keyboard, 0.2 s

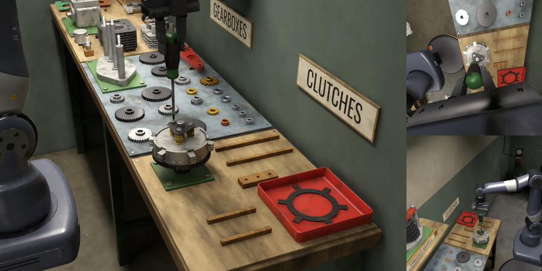R -66 406 1059, 0 100 -1, 87 1 49, 32. Base. Camera 715, 0 51 86, 100 0 0

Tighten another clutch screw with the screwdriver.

> a1 s1 q25 x11
